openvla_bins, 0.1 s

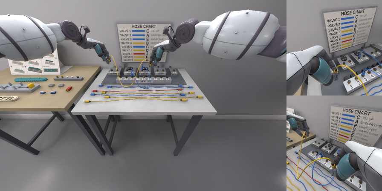R 56 -192 608, -41 75 51, -26 -64 72, 0, tips 21 45 152, 24 72 154, 9 56 78. L -251 -250 679, 43 69 58, -9 67 -73, 0, tips 21 -44 152, 25 -71 154, 9 -56 78. Base. Head 0 40. Camera 1272, 0 -77 -64

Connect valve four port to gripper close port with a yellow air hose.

117 122 138 123 116 135 0 128 128 128 128 128 128 128 128 128 130 119 141 124 139 120 0 128 128 128 128 128 128 128 128 128 128 128 128 128 128
